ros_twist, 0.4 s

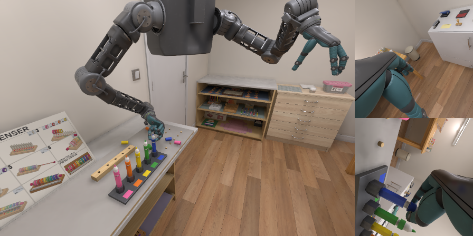R 112 -266 127, 67 -69 -28, 69 71 -9, 7, tips 15 31 124, 15 63 125, 7 44 65, -10 42 58. L 543 168 477, 0 0 -100, -100 0 0, 96, tips 15 12 123, 21 -106 124, 4 -106 125, -13 -107 122. Base. Camera 749 -546 570, -75 50 -43, 56 83 -1

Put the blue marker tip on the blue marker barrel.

right_twist: {linear: {x: -0.008, y: 0.002, z: -0.004}, angular: {x: -0.02, y: -0.12, z: 0.00}}
right_gripper: {position: 0.000}
right_thumb: {thumb_x: 0.000, thumb_y: 0.000, thumb_z: 0.000}
right_index: {index_x: 0.000, index_y: 0.000, index_z: 0.000}
right_middle: {middle_x: 0.000, middle_y: 0.000, middle_z: 0.000}
right_ring: {ring_x: 0.000, ring_y: 0.000, ring_z: 0.000}
left_twist: {linear: {x: 0.000, y: 0.000, z: 0.000}, angular: {x: 0.00, y: 0.00, z: 0.00}}
left_gripper: {position: 0.096}
left_thumb: {thumb_x: 0.000, thumb_y: 0.000, thumb_z: 0.000}
left_index: {index_x: 0.000, index_y: 0.000, index_z: 0.000}
left_middle: {middle_x: 0.000, middle_y: 0.000, middle_z: 0.000}
left_ring: {ring_x: 0.000, ring_y: 0.000, ring_z: 0.000}
cmd_vel: {linear: {x: 0.000, y: 0.000}, angular: {z: 0.000}}
